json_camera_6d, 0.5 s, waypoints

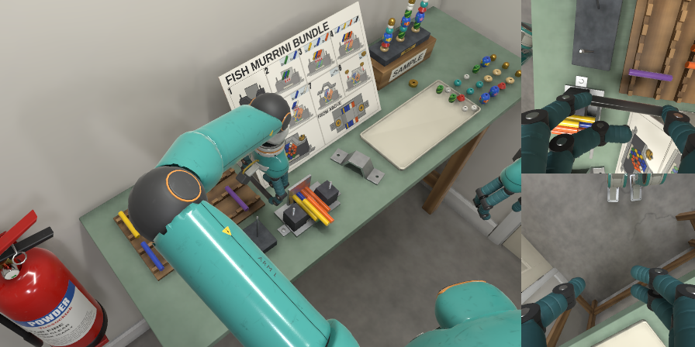R 472 67 886, 0 57 82, -99 9 -6, 50, tips 0 -34 146, 12 33 147, -12 33 147. L 15 32 965, 0 57 82, -71 -58 40, 56, tips 0 68 146, 12 -25 147, -12 15 123. Base. Camera 933, 0 -57 -82
{"right": {"position": [0.472, 0.067, 0.886], "rotation": [0.109, 0.818, -0.565, -0.994, 0.091, -0.060], "gripper": 0.050, "thumb": [0.000, -0.034, 0.146], "index": [0.012, 0.033, 0.147], "middle": [-0.012, 0.033, 0.147]}, "left": {"position": [0.015, 0.032, 0.965], "rotation": [-0.703, 0.583, -0.406, -0.711, -0.578, 0.401], "gripper": 0.056, "thumb": [0.000, 0.068, 0.146], "index": [0.012, -0.025, 0.147], "middle": [-0.012, 0.015, 0.123]}, "base": [0.000, 0.000, 0.000]}

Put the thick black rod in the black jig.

{"right": {"position": [0.472, 0.067, 0.886], "rotation": [0.109, 0.818, -0.565, -0.994, 0.090, -0.061], "gripper": 0.050, "thumb": [0.000, -0.034, 0.146], "index": [0.012, 0.033, 0.147], "middle": [-0.012, 0.033, 0.147]}, "left": {"position": [0.149, 0.043, 0.960], "rotation": [-0.710, 0.581, -0.398, -0.705, -0.590, 0.395], "gripper": 0.041, "thumb": [0.000, 0.061, 0.147], "index": [0.012, -0.016, 0.145], "middle": [-0.012, 0.015, 0.123]}, "base": [0.000, 0.000, 0.000]}
